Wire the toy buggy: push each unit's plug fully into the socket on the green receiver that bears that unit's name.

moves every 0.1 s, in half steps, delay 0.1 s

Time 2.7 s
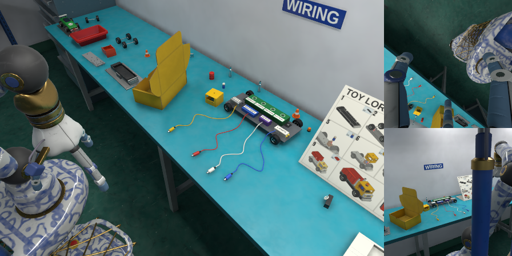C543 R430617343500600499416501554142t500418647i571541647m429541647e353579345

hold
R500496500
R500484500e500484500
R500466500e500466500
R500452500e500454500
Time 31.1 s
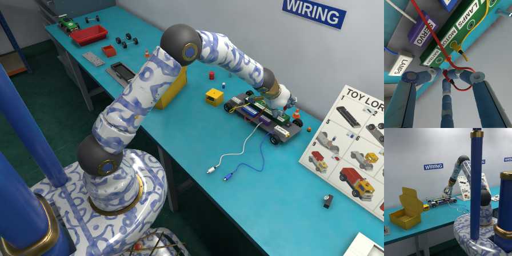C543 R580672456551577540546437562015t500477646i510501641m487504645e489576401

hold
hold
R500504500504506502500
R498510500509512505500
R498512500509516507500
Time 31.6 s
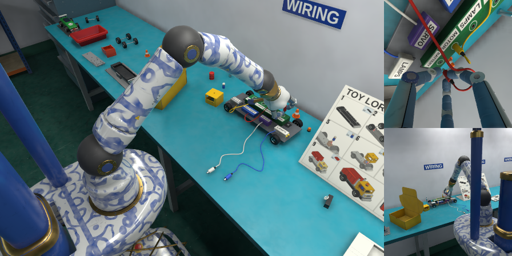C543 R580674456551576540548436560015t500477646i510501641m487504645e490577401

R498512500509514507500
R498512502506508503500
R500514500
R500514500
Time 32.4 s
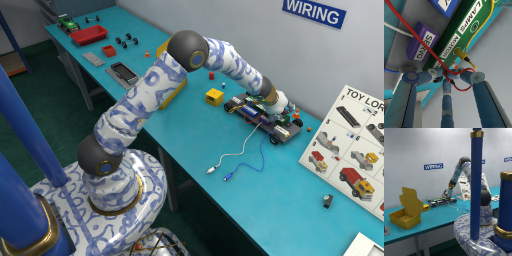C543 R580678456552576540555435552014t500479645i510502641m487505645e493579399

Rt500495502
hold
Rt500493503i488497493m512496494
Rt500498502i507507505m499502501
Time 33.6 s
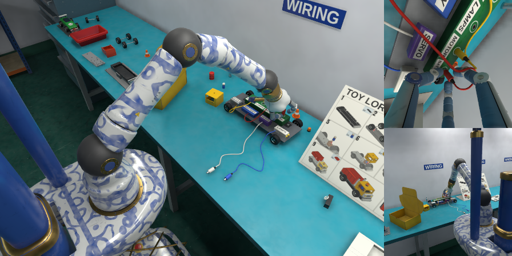C543 R580678456543583534563445555024t500480648i517510647m483510647e489581409

R507494505479506530500t500499500
R506496503481506528500t500502499
R504498500486504518500
Rt500502499
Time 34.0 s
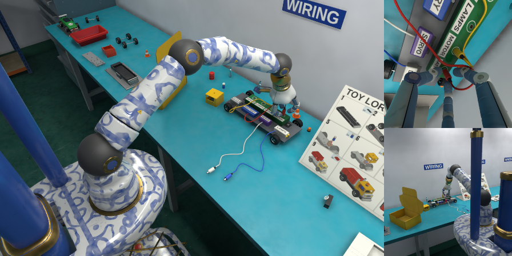C543 R581677457526594520575467558025t500478648i517510647m483510647e490593418

hold
hold
R500500502t500504500i498499500m502498500
Rt500506500i496498500m504497500
R500500502t500506500i496498500m504497500
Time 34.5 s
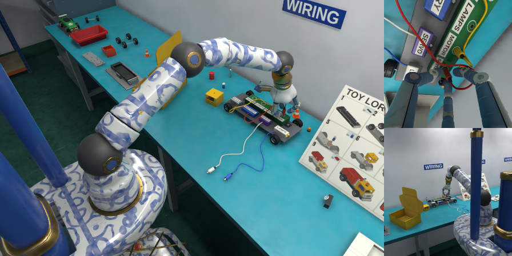C543 R581677457525595519575469558023t500481647i517510647m483510647e491595418

Rt500506500i496497500m505497500
Ri496497500m505497500
Rt500500499i496497500m503499500
Rt500502499i499500500m502499499
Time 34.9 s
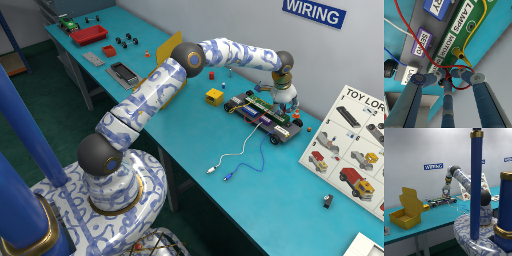C543 R581677457525595519575469558012t500487648i512507647m488507647e491596418

Rt500515492i485491490m517490489
Rt500527484i471484477m530482476
Rt500533476i463479464m538478463
R500498500t500529480i467481470m534480468
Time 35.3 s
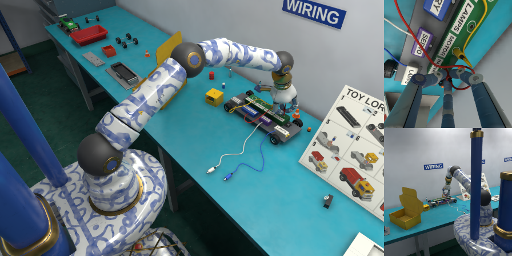C543 R581677457525595519575469558007t500490646i510505646m490506646e491596418

R500498498t500531478i465480466m537479464
R500504498
R500510498
R498516498t500527482i467482470m534479469
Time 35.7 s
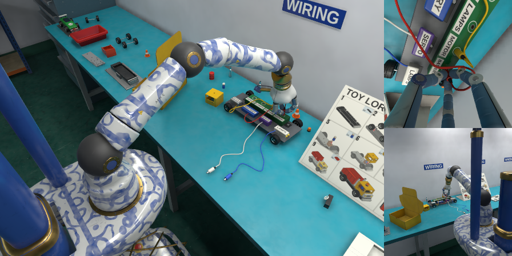C543 R581678456525595519575469558006t500491645i510506646m490507646e491595418

R498524500t500529479i464480466m536477464
R498528500
R500528498
Rt500530478m536478464
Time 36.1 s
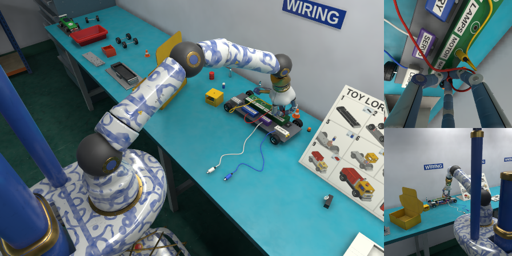C543 R580679456526595519575468558006t500491645i510506645m490507646e491595418

R500524500
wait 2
R500518500t500516491i480488486m521487486
R500512500t500499500i499500500m500499500
R500508500i501500500m499500500
R500504502t500498500
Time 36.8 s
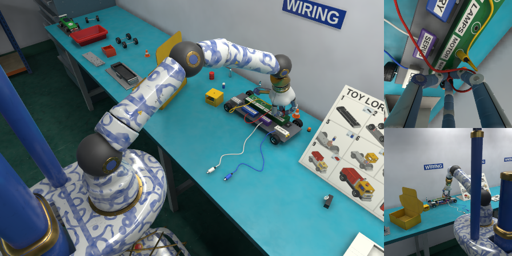C543 R580679456526595519575468558008t500491645i511507646m489509646e491595418

R500496502t500498500i500500499m499500499
R500490500t500497500i501501499
R495472494t500490501i507504500m493503500
R489454487500500502500t500489501i508504501m492503500
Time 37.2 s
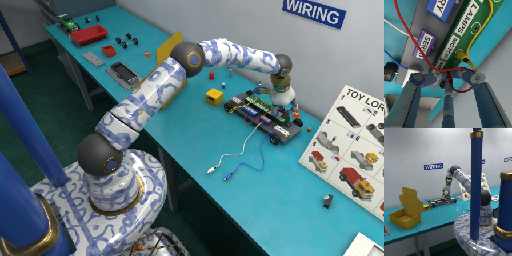C543 R580679456525595519575469558013t500488645i512508646m487509646e491595418

R475442474497500506500t500492501i506503501m494502500
R466442461491500511500m498500500
R461452456482498520500e486482497
R459468454477498527500
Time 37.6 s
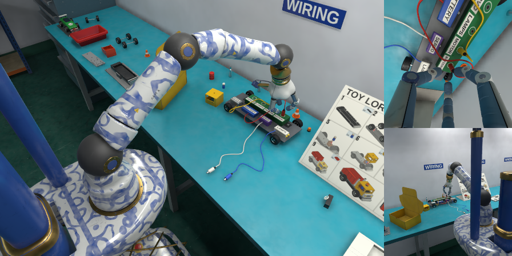C543 R574667450520597515577475559030t500477646i520511646m480512646e487586416

R457486452473496531500
R454492444473498531500
R450500441473498531500
R447506439473498531500
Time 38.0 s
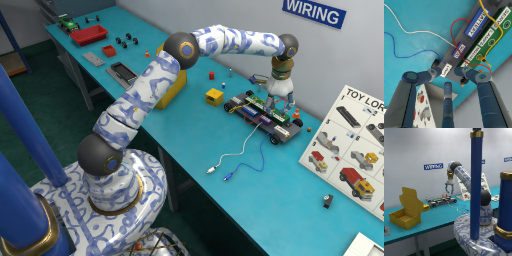C543 R566664441502600500578498563030t500477646i520511646m480511646e488588416

R445514437473498533500
R445520437473498533500
R445526437473498531500
R447530437473496531500
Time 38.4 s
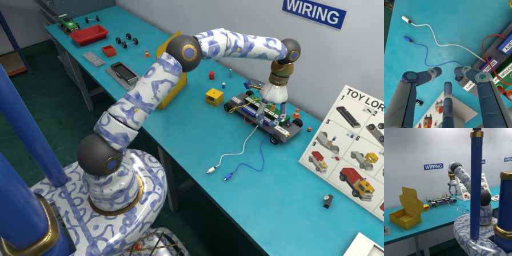C543 R554666428480596482574526561030t500477646i520511646m480511646e489590416

R447536437473496533500
R450538441473498533500e512540515
R452540447473498531500
R457542450473498529500
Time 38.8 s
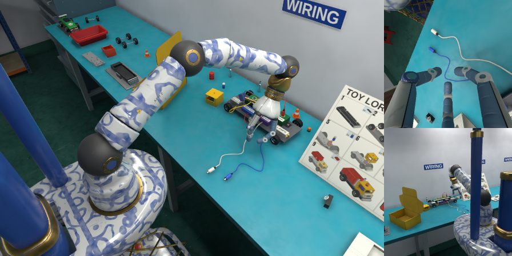C543 R543673414461585465564552556030t500477646i520511646m480511646e491595418

R459544454475498529500
R463546458479498526500
R468544467486498518500
R475540474493500509500
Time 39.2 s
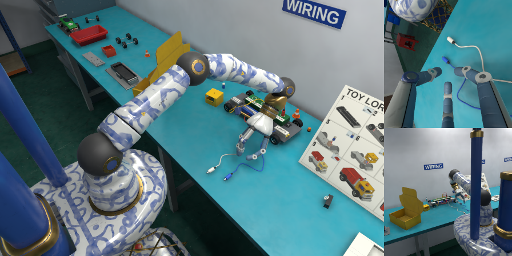C543 R533682404444567450549574545030t500477646i520511646m480511646e495606421

R486524485
hold
R500500500
hold
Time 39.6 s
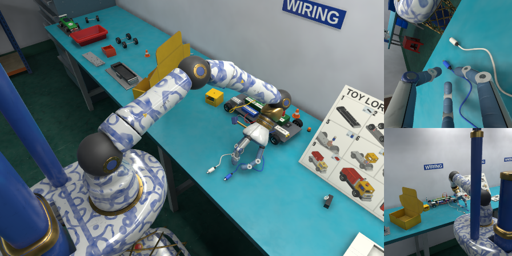C543 R530687401443565449548576543030t500477646i520511646m480511646e495607421

R498502498498498500500
R487508487494498505500
R473516477491500509500
R469522471491500509500
R471526475493500507500
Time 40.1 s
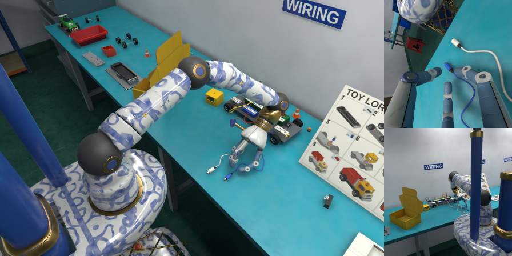C543 R527688399441561447545579541030t500477646i520511646m480511646e494608422

R478526482
R487524489
R495514494
hold
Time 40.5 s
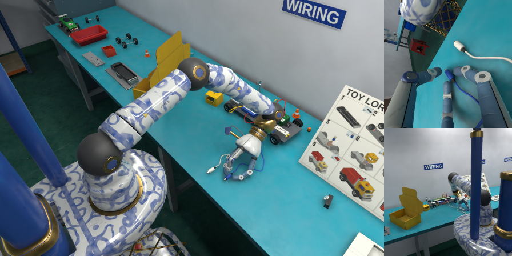C543 R523693395440557445543582538026t500477646i519507645m481507645e494610423

Ri501506502m499506502
hold
Ri489498501m511498501
R498506498i482494494m518494494
Ri484495494m516495494
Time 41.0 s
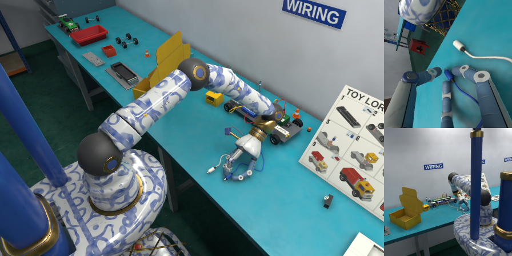C543 R523694394440558445543582538020t500477646i515505646m486505646e494610423

Ri490500496m509500496
Ri490502497m509501497
hold
hold
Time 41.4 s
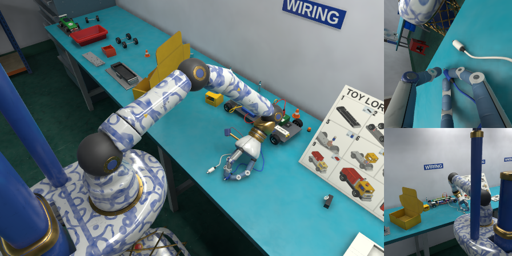C543 R522694394440558445543582538016t500477646i512503645m488503645e494610423

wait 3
Ri481493487m519493487
hold
hold
Ri482497490m518497490
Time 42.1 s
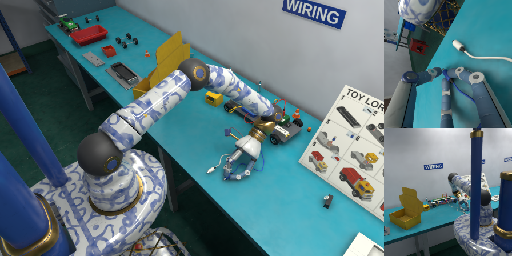C543 R522694394440557445543582538014t500477646i511500643m489500643e494610423

hold
Ri482499491
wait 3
R502474502
R504448504502500498500e486468501
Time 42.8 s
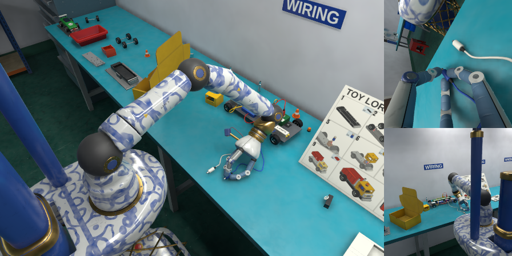C543 R522694394440557445543582538014t500477646i511499643m489499643e494610423

R511426511509500491500
R520418518514500482500
R529414525522500476500
R535418531525502473500
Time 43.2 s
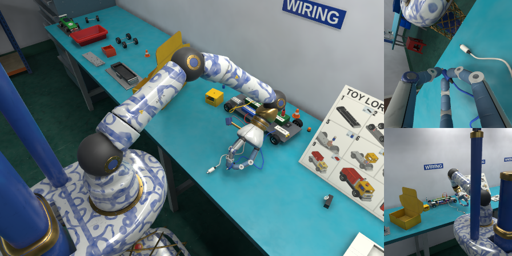C543 R525681397444565448548576543014t500477646i511499643m489499643e490599422

R540422538525502471500
R545428544525502469500
R548434551527502469500
R550440555527502469500e480464484
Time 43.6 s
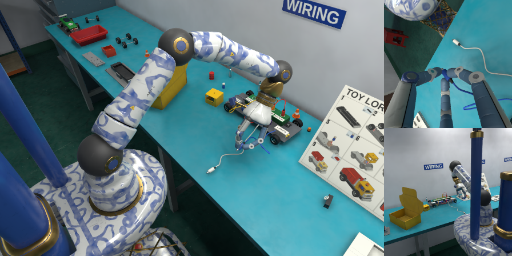C543 R534665405459583462563556554014t500477646i511499643m489499643e484584416

R552448559527502471500e483472488
R551456565527502469500
R549464569527502469500
R548472574527502469500
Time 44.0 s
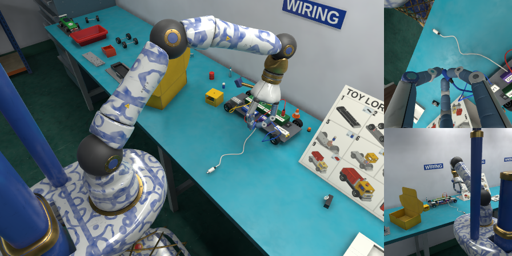C543 R547653419481597482574526562014t500477646i511499643m489499643e480576413

R544480578527502469500
R540486580529502469500
R535494583529502469500
R533502583527502467500
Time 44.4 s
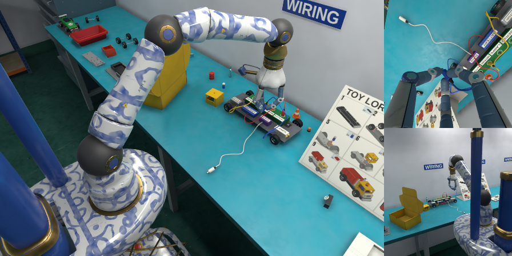C543 R555649434500600498577501564014t500477646i511499643m489499643e478574412

R526512582527502467500
R520520580527502469500
R514526579529502469500e471494513
R510532577529502467500
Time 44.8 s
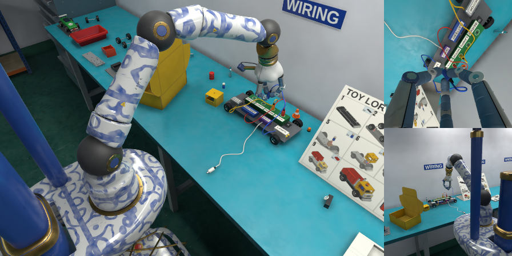C543 R562651451522596517575472560014t500477646i511499643m489499643e473572414

R503540572527502467500
R501550566527502469500
R498562559522502476500
R497570551514500482500
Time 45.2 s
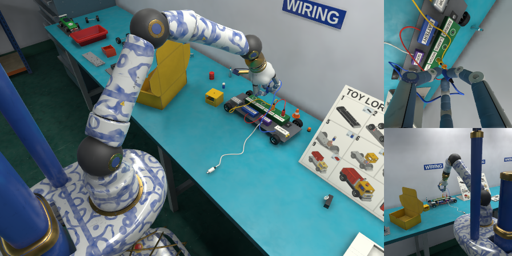C543 R565658467543584534566445551014t500477646i511500643m489499643e469572416

R498568536509500489500
R500558520504500496500
R499536508
hold
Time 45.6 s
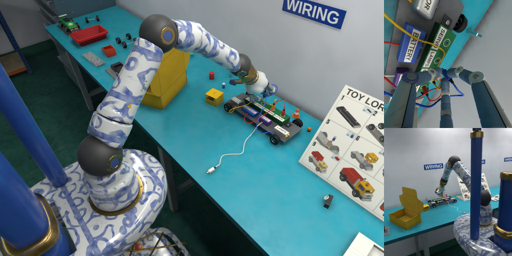C543 R565672475550577539562436547014t500477646i511499643m489499643e475577418

hold
hold
R502508500
R504516500
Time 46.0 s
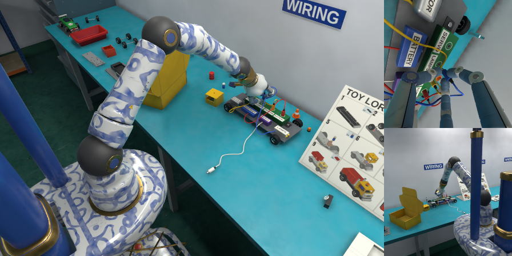C543 R565673476550577539561437547014t500477646i511499643m489499643e475577418

R504520500
R502518500
R500516500
R498514500
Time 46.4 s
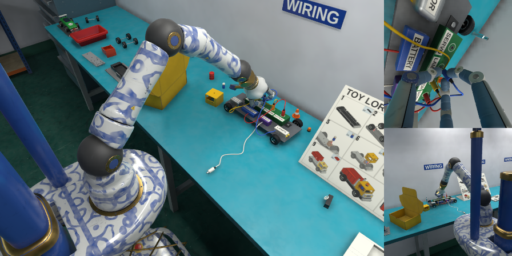C543 R565677476550577539562437547014t500477646i511499643m489499643e478579417

R498514498
R498516498
hold
Rt500497502
